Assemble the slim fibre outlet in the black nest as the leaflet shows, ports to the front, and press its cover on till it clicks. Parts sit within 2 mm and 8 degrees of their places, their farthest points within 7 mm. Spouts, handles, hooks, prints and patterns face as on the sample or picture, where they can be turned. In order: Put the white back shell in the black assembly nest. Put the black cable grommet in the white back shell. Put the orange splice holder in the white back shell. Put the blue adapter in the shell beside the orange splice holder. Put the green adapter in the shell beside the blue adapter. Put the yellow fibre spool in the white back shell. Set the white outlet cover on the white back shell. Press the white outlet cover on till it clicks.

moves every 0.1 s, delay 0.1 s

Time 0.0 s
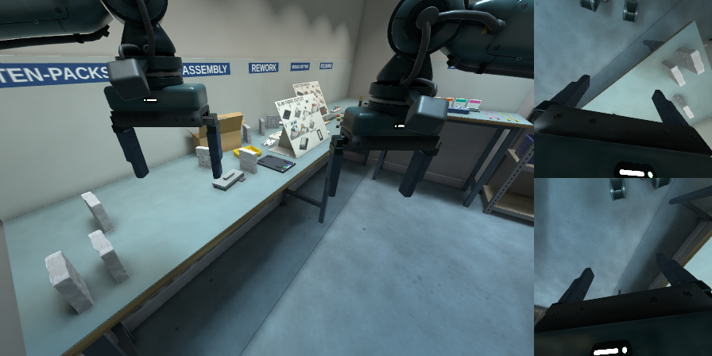C531 R542549316500600500400500501110e606506279 L467542318499600500400499501110e403500280 E501531

hold
R500498500 L500498500
R500493500e500493500 L500493500e500493500
R500486500e500485500 L500486500e500485500
R500479500e500479500 L500479500e500479500
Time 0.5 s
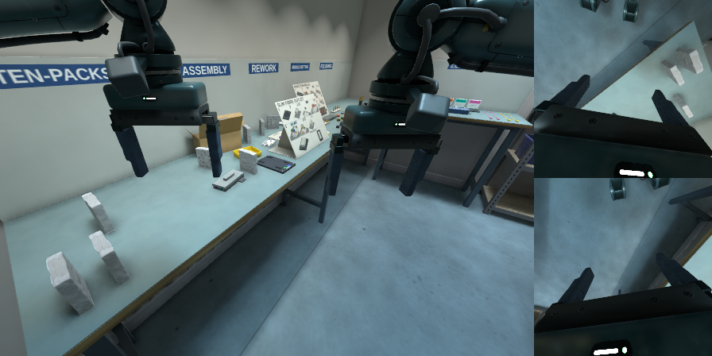C531 R542548316500600500400500501110e606507278 L467541318499600500400499501110e403501280 E501531

R500475500e499477500 L500475500e501477500
R500473500e499477500 L500473500e501477500
R500476500e500478500 L500476500e501478500
R500479500e500479500 L500479500e500479500
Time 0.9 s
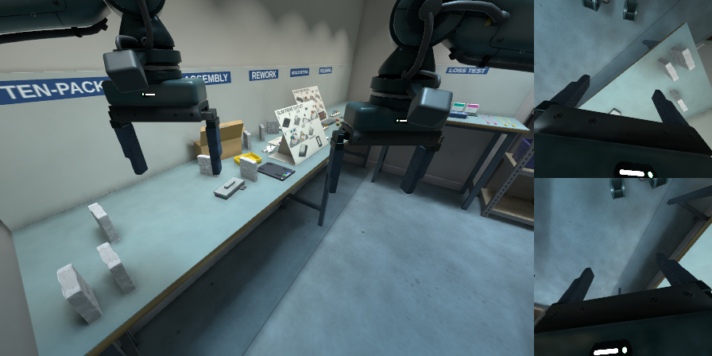C531 R542547316500600500400500501110e606507278 L467540318499600500400499501110e403500280 E501531

R500480500e500479500 L500480500e500479500
R500480500e500479500 L500479500e500479500
R500480500e500479500 L500479500e500479500
R500479500e500479500 L500479500e500479500
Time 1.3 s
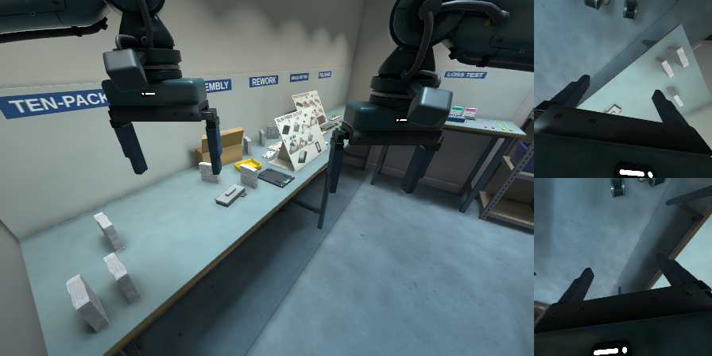C531 R542547316500600500400500501110e606507278 L467540318499600500400499501110e403500280 E501531

R500479500e500479500 L500479500e500479500
R500479500e500479500 L500479500e500479500
R500480500e500479500 L500480500e500479500
R500482500e501480500 L500483500e499480500
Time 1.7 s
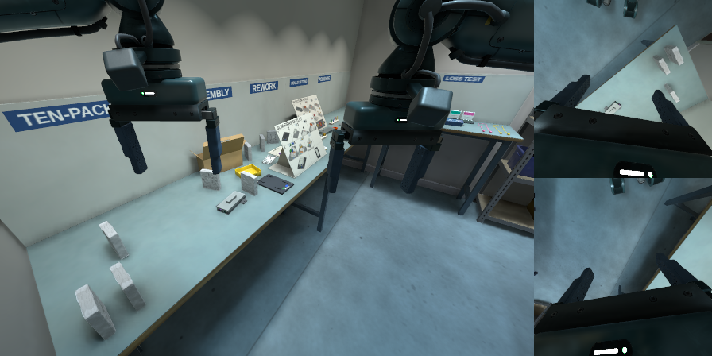C531 R542547316500600500400500501110e606506278 L467540318499600500400499501110e403500280 E501531

R500488500e502484501 L500488500e498483501
hold
hold
hold
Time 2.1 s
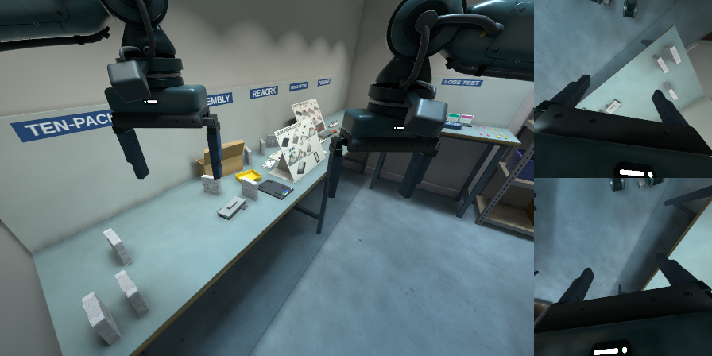C531 R542549316500600500400500501110e606506279 L467542318499600500400499501110e403500280 E501531

hold
hold
hold
B501499501
B502497502
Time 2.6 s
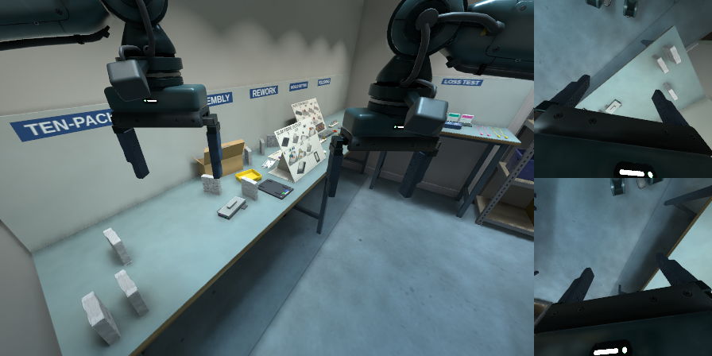C531 R542549316500600500400500501110e606506279 L467542318499600500400499501110e403500280 E501531

B504495503
B505494504
B507492505
B509490506
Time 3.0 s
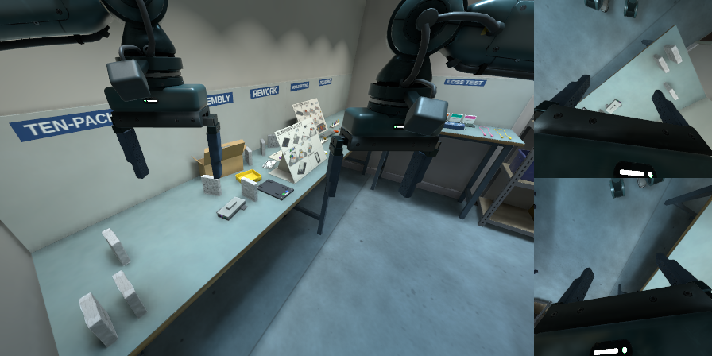C531 R542549316500600500400500501110e606506278 L467542318499600500400499501110e403500280 E501531

B510488507
B511487508
B513485510
B515483511
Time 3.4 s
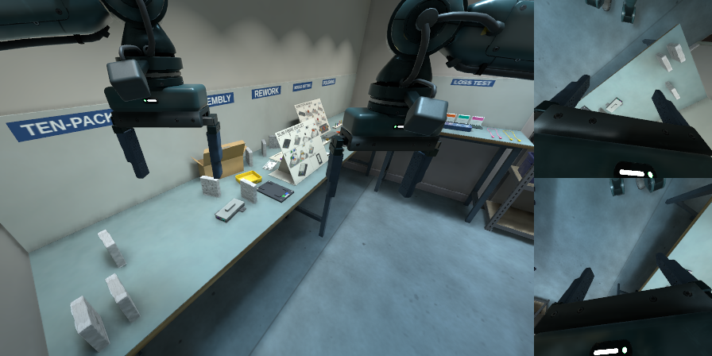C531 R542549316500600500400500501110e606506278 L467542318499600500400499501110e402500280 E501531

B516482512
B517480512
B518479513
B520477515
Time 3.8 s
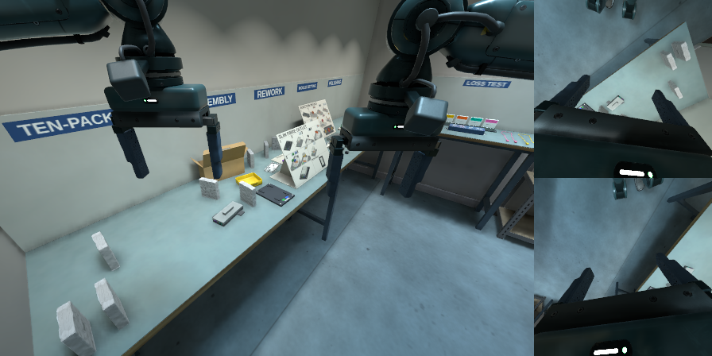C531 R542549316500600500400500501110e605506277 L467542318499600500400499501110e402500280 E501531

B521476516
B523474517
B524473517
B525471518
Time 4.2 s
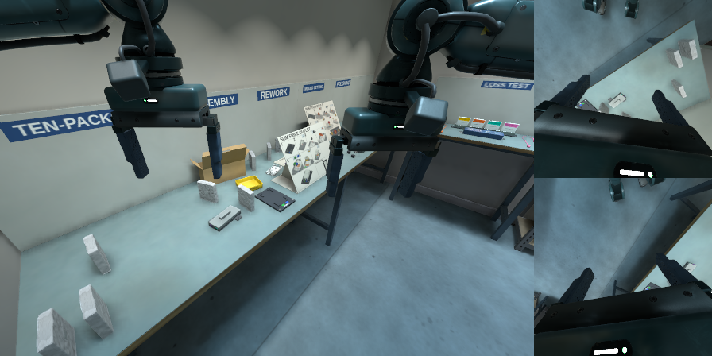C531 R542549316500600500400500501110e605506277 L467542318499600500400499501110e402500280 E501531

B526470519
B527469520
B528468521
B529467521
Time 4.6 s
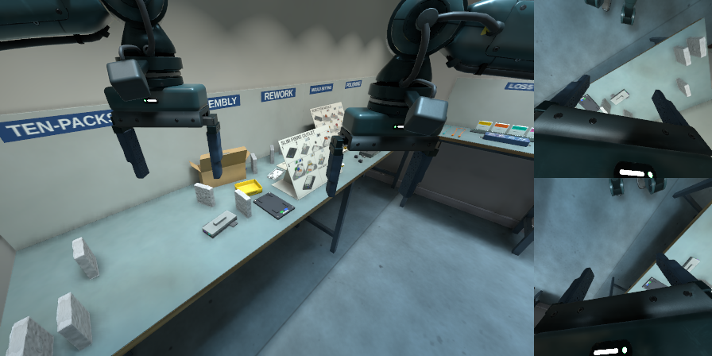C531 R542549316500600500400500501110e605506277 L467542318499600500400499501110e402500280 E501531

B531465522
B532464523
B532464523
R500500500 B532464523
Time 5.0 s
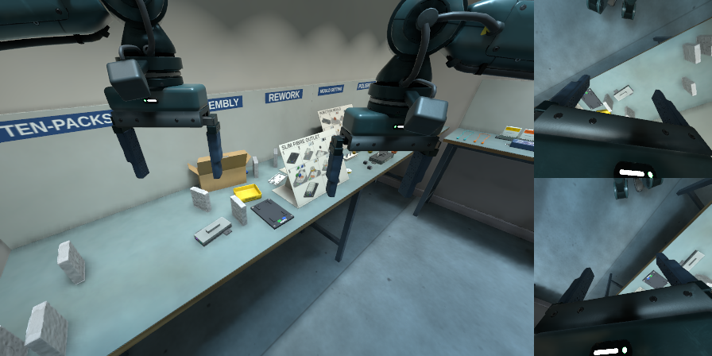C531 R542549316500600500400500501110e605506276 L467542318499600500400499501110e401500280 E501531

B533462524
B534461525
B535461526
B536460526
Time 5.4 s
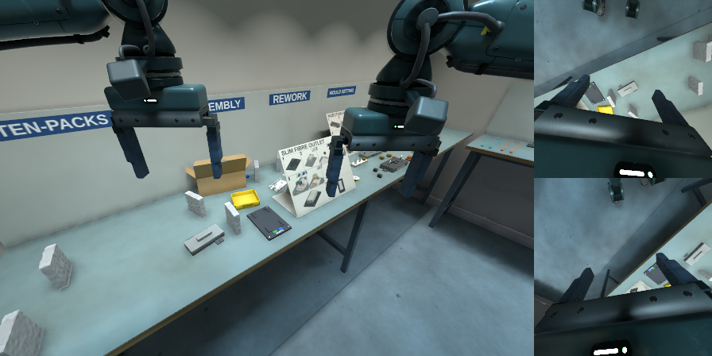C531 R542549316500600500400500501110e604506276 L467542318499600500400499501110e401500280 E501531

B536460526
B536459526
B536459526
B536459526
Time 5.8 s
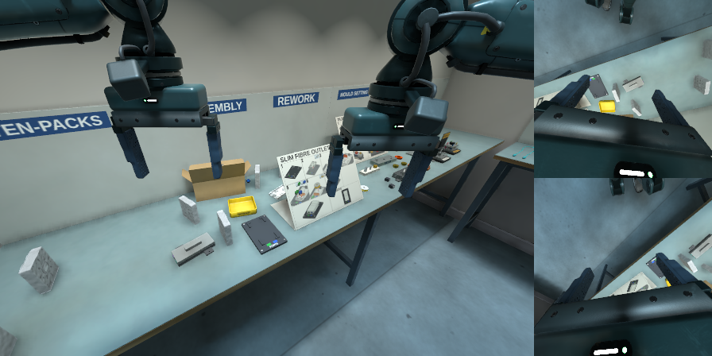C531 R542549316500600500400500501110e604506276 L467542318499600500400499501110e401500280 E501531

B537459527
B537458527
B537458527
B537459526
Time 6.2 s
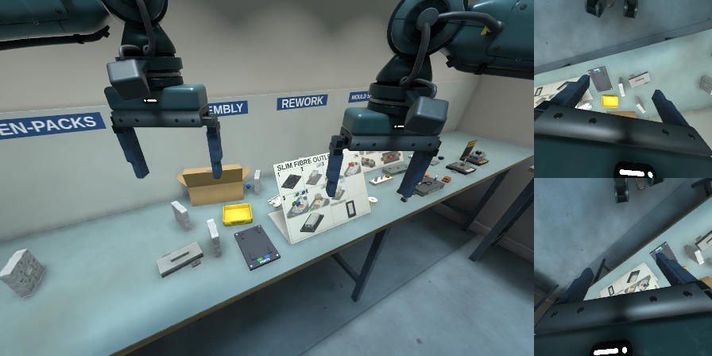C531 R542549316500600500400500501110e605506276 L467542318499600500400499501110e401500279 E501531

B537459527
B537459527
B536459526
B536459526
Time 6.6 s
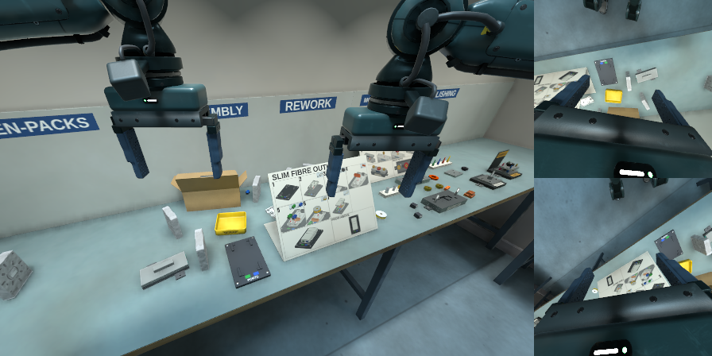C531 R542549316500600500400500501110e605506276 L467542318499600500400499501110e401500279 E501531

B536459526
B535460526
B535461525
B534462525
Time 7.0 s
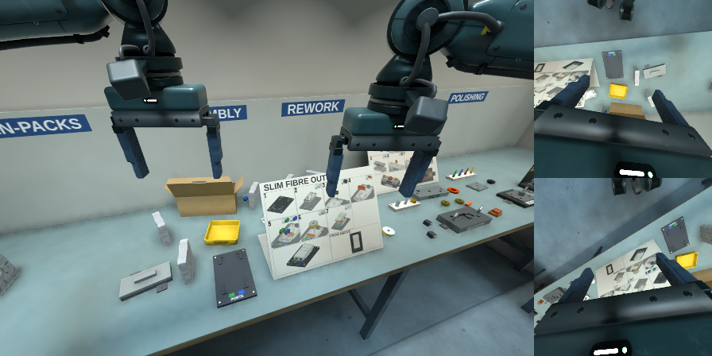C531 R542549316500600500400500501110e604506276 L467542318499600500400499501110e401500279 E501531

B534462524
B533463524
B532464523
B531465523
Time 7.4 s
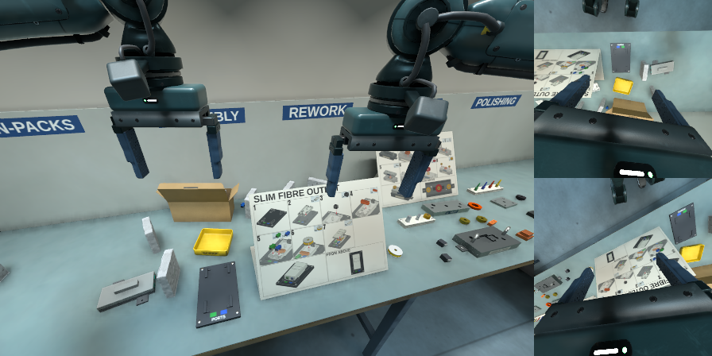C531 R542549316500600500400500501110e605506276 L467542318499600500400499501110e401500280 E501531

B530465522
B529466521
B528468520
B527469520
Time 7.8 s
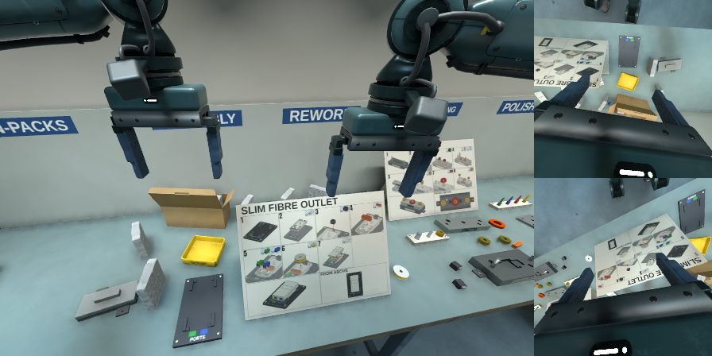C531 R542549316500600500400500501110e605506277 L467542318499600500400499501110e401500280 E501531

B526470520
B525471519
B524473517
B523474516
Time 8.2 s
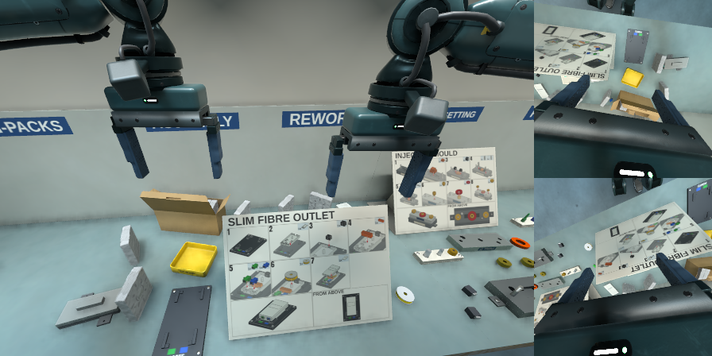C531 R542549316500600500400500501110e605506277 L467542318499600500400499501110e402500280 E501531

B522476516
B520477515
B519478514
B517480513
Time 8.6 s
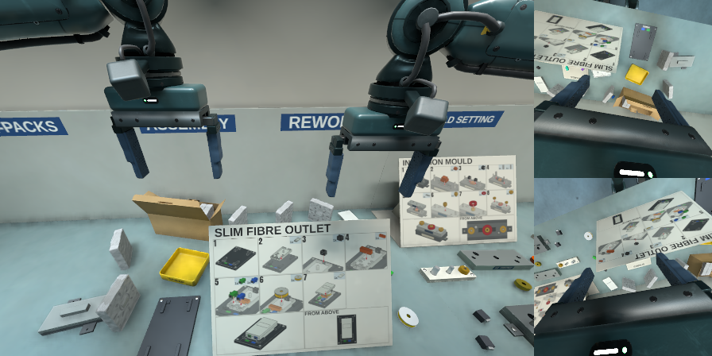C531 R542549316500600500400500501110e605506277 L467542318499600500400499501110e402500280 E501531

B516482512
B514483510
B513485509
B512486508
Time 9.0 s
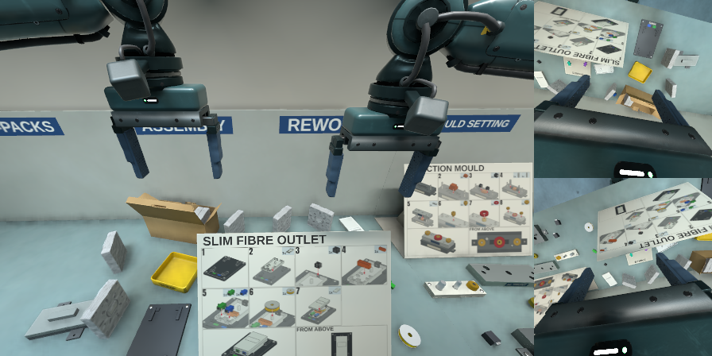C531 R542549316500600500400500501110e606506278 L467542318499600500400499501110e402500280 E501531

B510488508
B508490507
B507492505
B506494504
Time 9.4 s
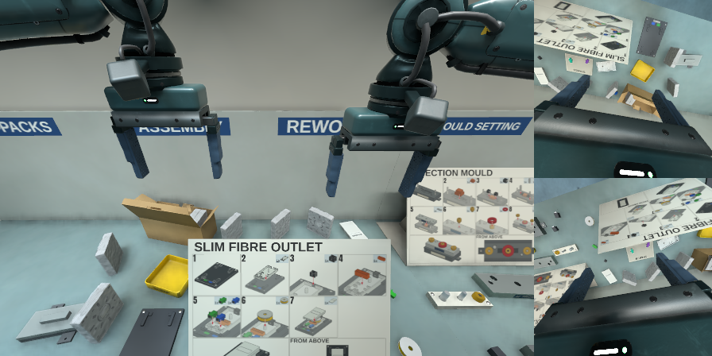C531 R542549316500600500400500501110e606506278 L467542318499600500400499501110e402500280 E501531

B504495503
B502497502
hold
hold
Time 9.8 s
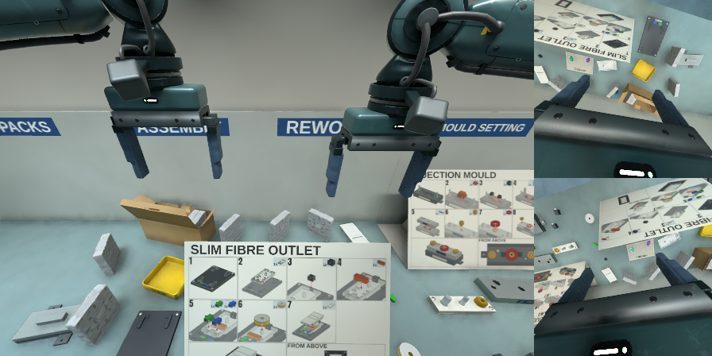C531 R542549316500600500400500501110e606506279 L467542318499600500400499501110e403500280 E501531

hold
hold
hold
E500503
E499518
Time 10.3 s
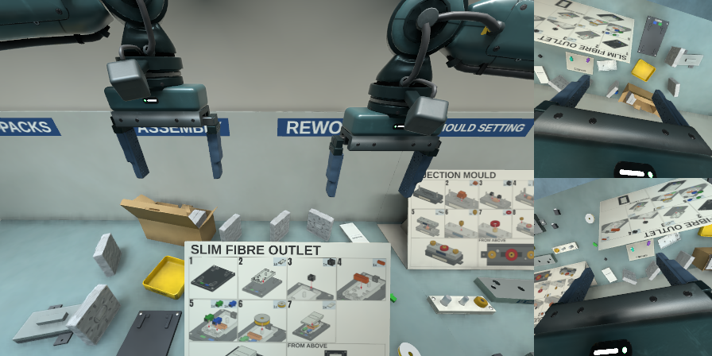C531 R542549316500600500400500501110e606506279 L467542318499600500400499501110e403500280 E501531

E498539
E497552
E497545
hold
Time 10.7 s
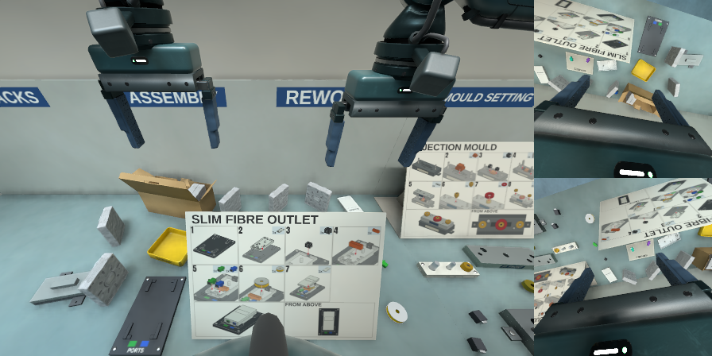C540 R541546317500600500400500501110e606503280 L466538319499600500400499500110e402497281 E500539

hold
hold
hold
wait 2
R506500500 L501503502500496500460
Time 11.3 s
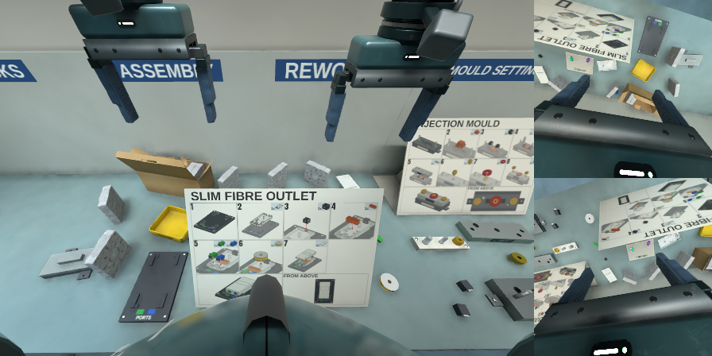C543 R541544318500600500400500500110e606502282 L465537319499600500400499500110e402495281 E500543

R514500500 L503506503500492500460
R526500500 L507512506500484500461
R537500500 L510517509500477500500
R546500500e527515478 L512522513500471500500e511498507
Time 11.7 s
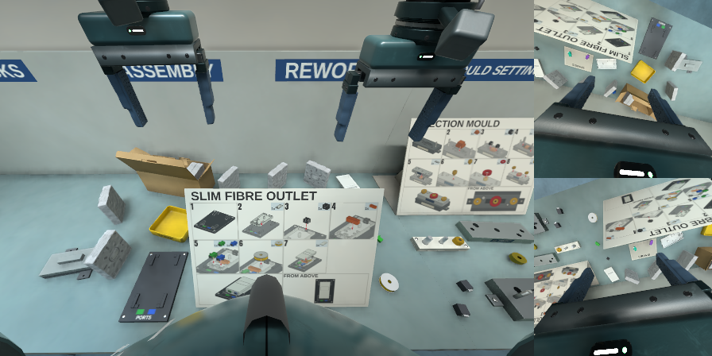C543 R546544318500600500400500500110e610504279 L467539320499600500401499487089e403495282 E500543

R551501500e527516475 L513525514500468500500e514497508
R549500500500500500500e524517476 L513526514500466500500e515498509
R542500500e519515481 L514526515501465500500e515499510
R531500501 L513526515501465499500e516499510
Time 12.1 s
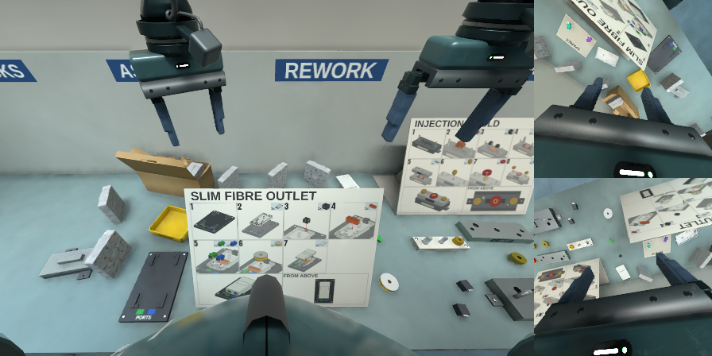C543 R566544318500600500400500500110e620511270 L472550326499600499416499445068e409494285 E500543

R519500500 L513526514500465499500e517500510
R509500500 L513526514500465499500e519501510
L514526515500465500500
L514526514500466500500
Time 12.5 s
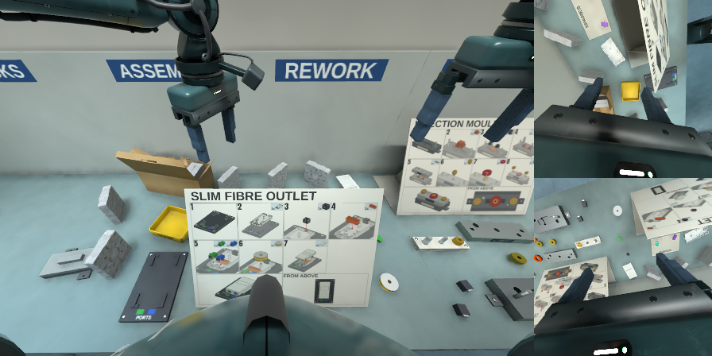C543 R576544318500600500400500500110e624514266 L478561332500600500454499411068e416494290 E500543

L513527514501466500500
L513527514501467499500
L512529513500469499500e520506511
L509534510500475499500e516511512
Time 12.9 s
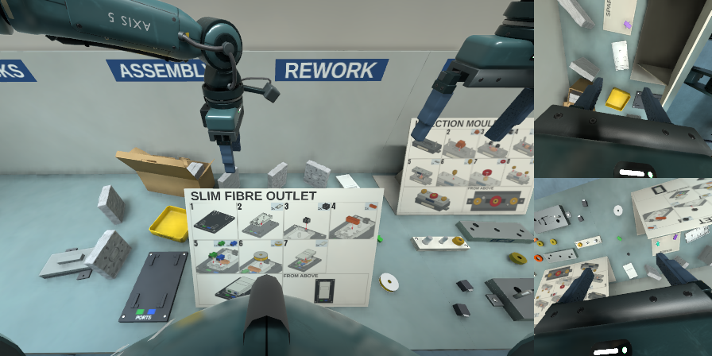C543 R576544318500600500400500500110e624514266 L483572338500600500501500400068e425497295 E500543

L507541507500482500500e509520515
L504548504500489500500e504527517
L501552503e500533518
L500555501501499500500e500534516
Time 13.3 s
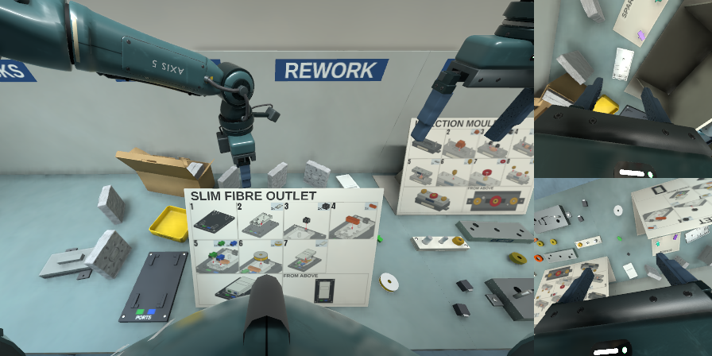C543 R576544318500600500400500500110e624514266 L487589341500600500530500404068e430504301 E500543

L500555500e501536515
L500551499e501535513
L500543500e503530510
L500530500e503521506
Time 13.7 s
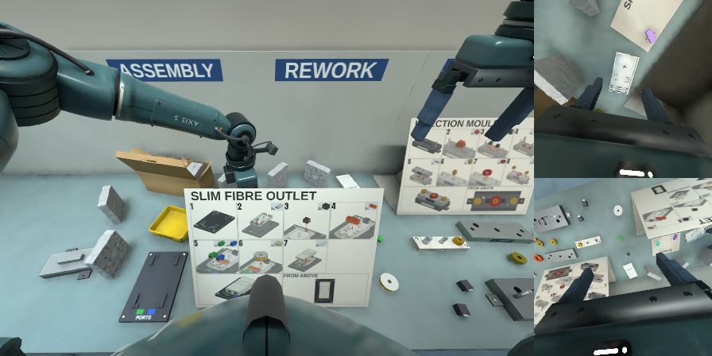C543 R576544318500600500400500500110e624514266 L487612341500600500531500405068e430519307 E500543

L500519501e501516504
L500508501500500500500e499509502
L499503500
hold
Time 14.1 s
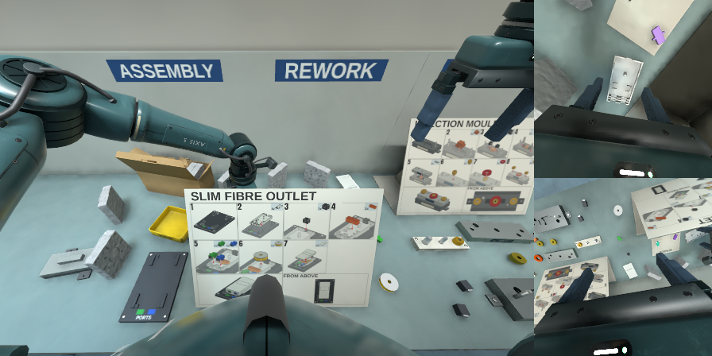C543 R576544318500600500400500500110e624514266 L487621341500600500530500405068e431527309 E500543

hold
hold
L500503499
L500508499
L500515499
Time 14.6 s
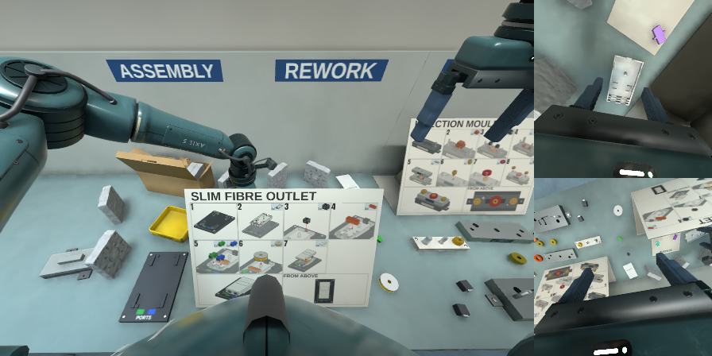C543 R576544318500600500400500500110e624514266 L487622341500600500530500405068e431527309 E500543

L500519499e501517503
L500519499e497520502
L500517499e499518502
L500513500
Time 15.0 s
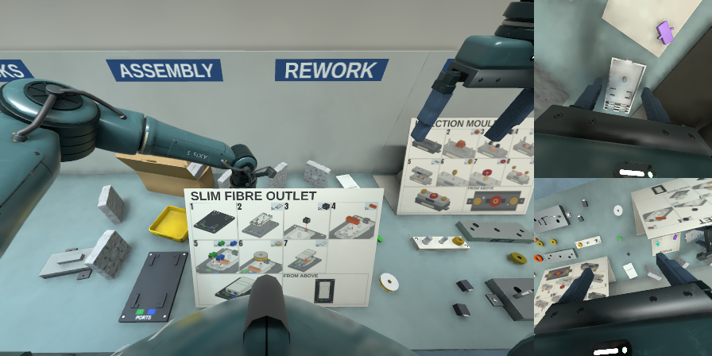C543 R576544318500600500400500500110e624514266 L487629340500600500530500405068e431533310 E500543

L500508500
L500504500
hold
hold
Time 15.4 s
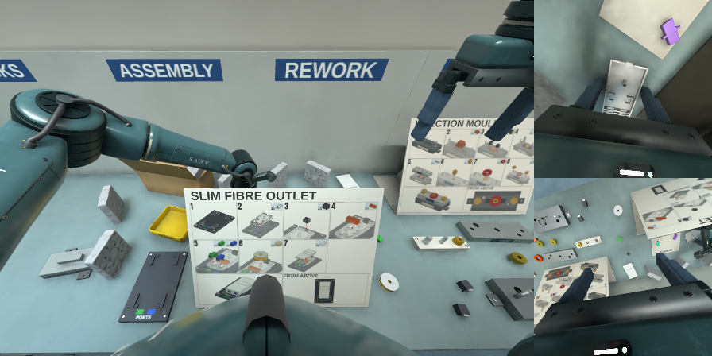C543 R576544318500600500400500500110e624514266 L487632340500600500530500405068e431536310 E500543

hold
L500500500500501500497
hold
L500500500500500500497
hold
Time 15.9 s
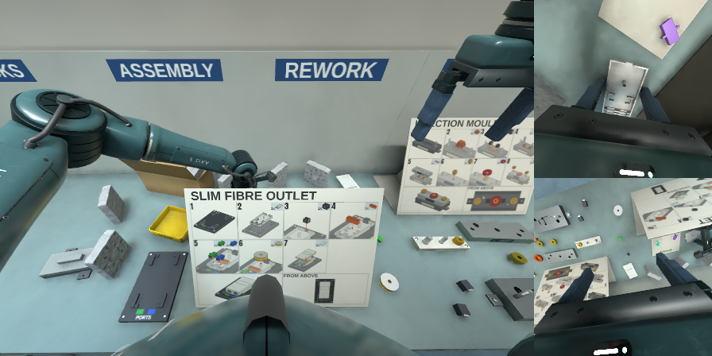C543 R576544318500600500400500500110e624514266 L487632340500600500530500404065e431536310 E500543

L500500500500500500497
hold
L500500500500500500497
hold
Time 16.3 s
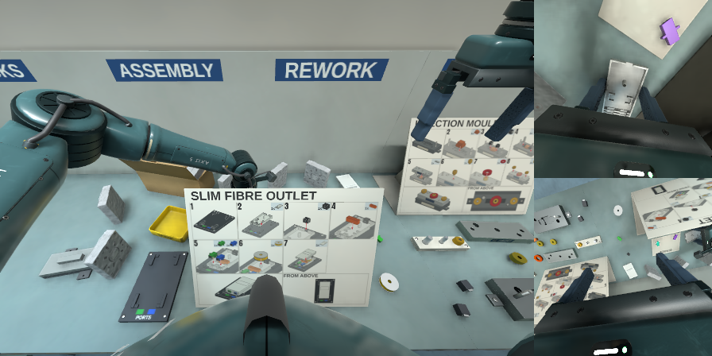C543 R576544318500600500400500500110e624514266 L487632340500600500530500405059e431536310 E500543

L500500500500500500497
hold
L500500500500500500497
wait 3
L500493500
L500485500
L500473501
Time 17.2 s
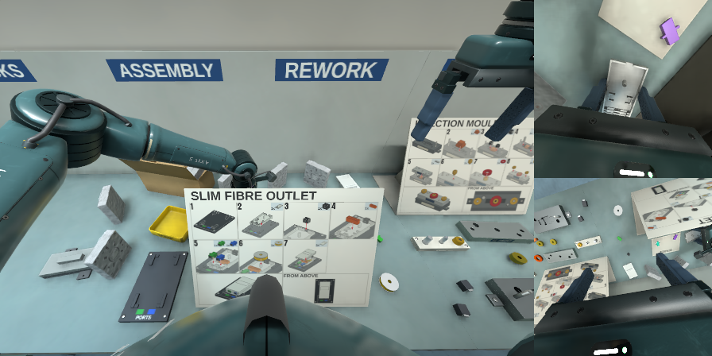C543 R576544318500600500400500500110e624514266 L487631340500600500530500405055e431535310 E500543

L500463500
L500452500
L500445500
L500442500
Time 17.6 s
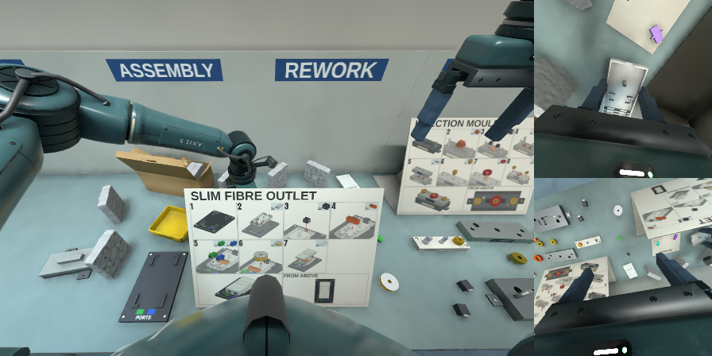C543 R576544318500600500400500500110e624514266 L487617341500600500530500405055e428527309 E500543

L500442499e494468489
L500443499
L500443499
L499445499500499500500
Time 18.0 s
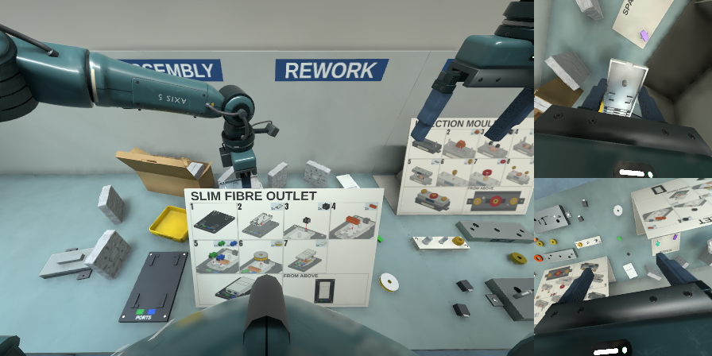C543 R576544318500600500400500500110e624514266 L487592340500600500530500405055e424514304 E500543

L497448497500497500500
L490456492499493500500
L481467485499487500500
L470481476500480500500e470482476
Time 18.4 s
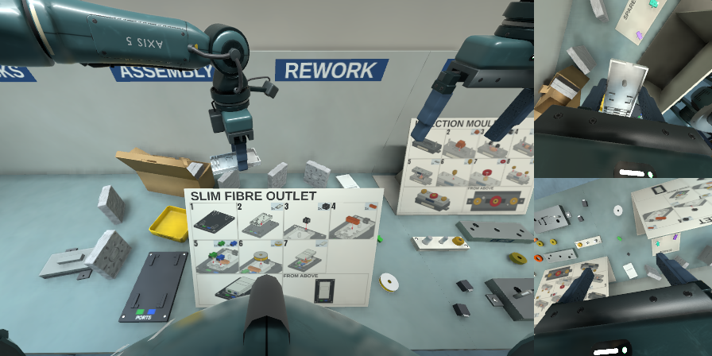C543 R576544318500600500400500500110e624514266 L485571339500600500534500406055e421505299 E500543

L462491469500474500500e463485471
L458498465499471500500e458490468
L456500464499470500500e457495465
L455501464500469500500e458499462
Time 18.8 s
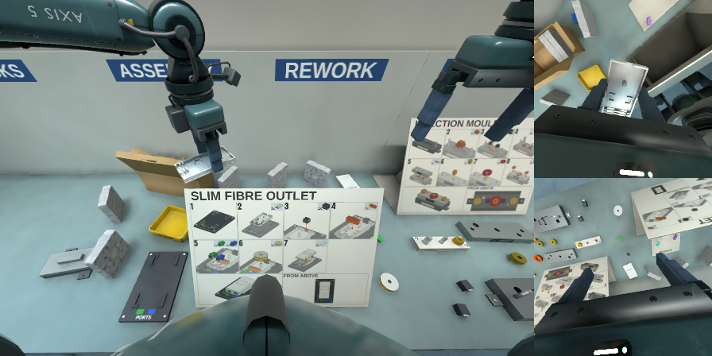C543 R576544318500600500400500500110e624514266 L470565327500600500564500423055e406499288 E500543

L455501464500469500500e459504459
L455501464499469500500e457515460
L455501464499469500500e457526460
L458505466499471500500e460535463
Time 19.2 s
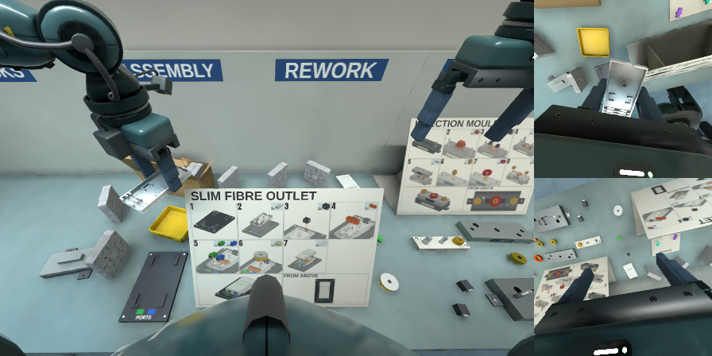C543 R576544318500600500400500500110e624514266 L451565312500600501591500459055e388501271 E500543

L463511470499474501500e466539467
L472523478499480501500e475538476
L481534485499487501500e482535484
L489546492499493501500e489532495
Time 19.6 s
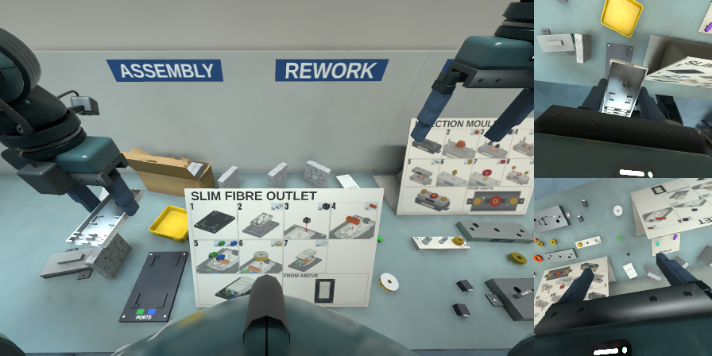C543 R576544318500600500400500500110e624514266 L436570300500600501600500495055e374517257 E500543

L495553498500497501500e494528503
L499557500e496524506
L500557500e499521508
L499557500e500520509
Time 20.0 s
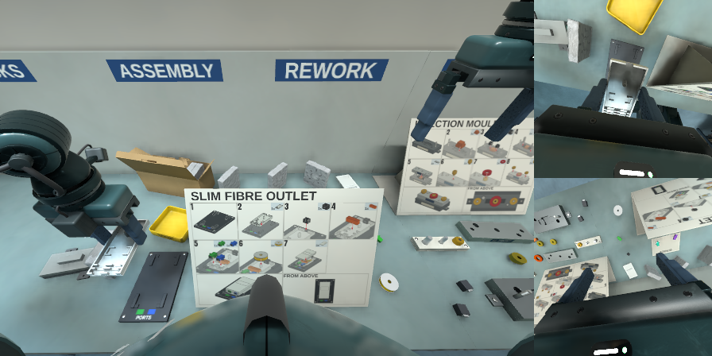C543 R576544318500600500400500500110e624514266 L433591298500600500600500501055e371529256 E500543

L499556501e501518511
L500551500e502519511
L500544500
R500500500 L500531500
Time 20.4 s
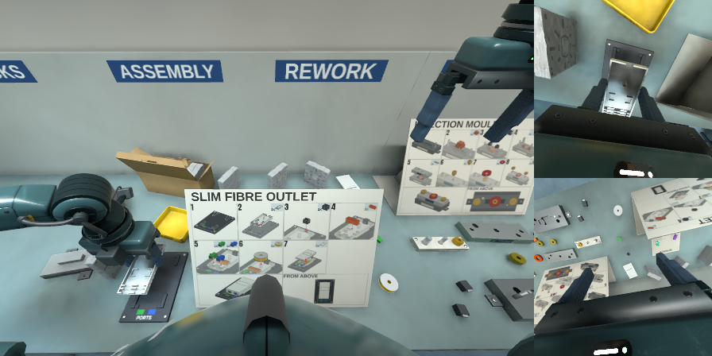C543 R576545318500600500400500500110e624514266 L433615297500600500600500501055e371537261 E500543

L500519500
L500509500
hold
hold
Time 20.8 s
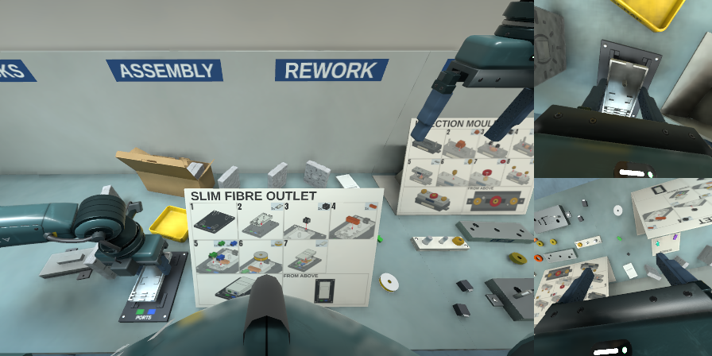C543 R576544318500600500400500500110e624514266 L434624298500600500600500501055e372540264 E500543

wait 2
L501505500
L502511501
L502511501
L501507500
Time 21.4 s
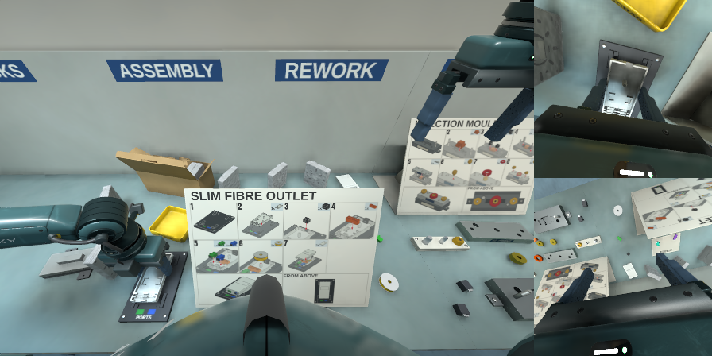C543 R576544318500600500400500500110e624514266 L434626298500600500600500501055e373541265 E500543

Re500500500 L500506499e500507501
L500507500e500507500
Le500504500
hold
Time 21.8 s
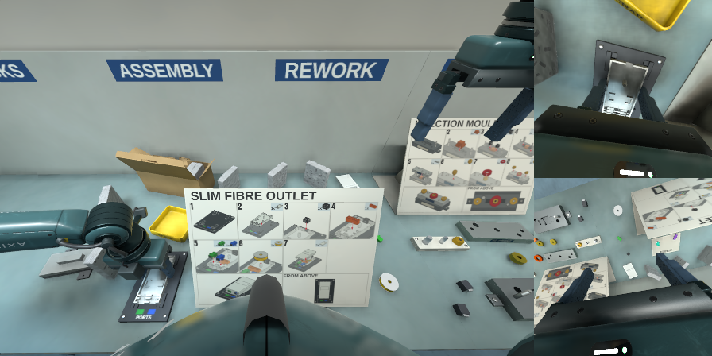C543 R576544318500600500400500500110e624514266 L434629298500600500600500501055e373543266 E500543

hold
hold
L500500500500500501509
hold
hold
